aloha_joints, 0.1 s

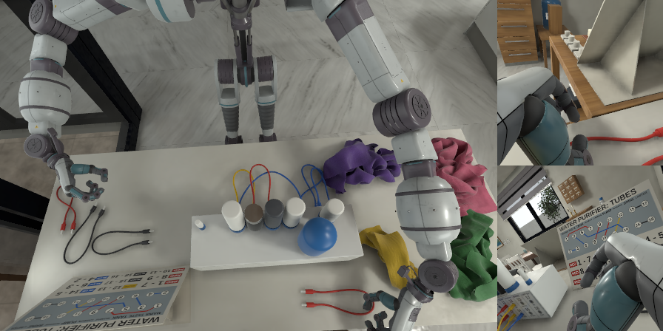R joints -27 66 16 97 -23 46 142, 474 -481 181, 9 90 -43, 99 -1 17, 11, tips 24 36 133, 26 81 135, 8 54 93. L joints 64 33 -55 37 110 -45 -20, 890 331 34, -5 -58 -81, -100 8 0, 11, tips 24 -36 134, 26 -81 135, 9 -55 93. Torso joints 554. Base. Camera 806 22 970, -43 -3 -90, 4 100 -5
[1.123, 0.572, -0.958, 0.643, 1.914, -0.786, -0.353, 0.10, 0.024, -0.036, 0.134, 0.026, -0.081, 0.135, 0.009, -0.055, 0.093, -0.465, 1.153, 0.281, 1.688, -0.403, 0.796, 2.480, 0.10, 0.024, 0.036, 0.133, 0.026, 0.081, 0.135, 0.008, 0.054, 0.093, 0.554, 0.000, 0.000, 0.000]

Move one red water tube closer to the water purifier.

[1.124, 0.522, -0.931, 0.562, 1.930, -0.818, -0.453, 0.10, 0.024, -0.036, 0.134, 0.026, -0.081, 0.135, 0.009, -0.054, 0.094, -0.468, 1.153, 0.284, 1.690, -0.403, 0.795, 2.480, 0.10, 0.024, 0.035, 0.133, 0.025, 0.081, 0.136, 0.008, 0.054, 0.093, 0.554, 0.000, 0.000, 0.000]
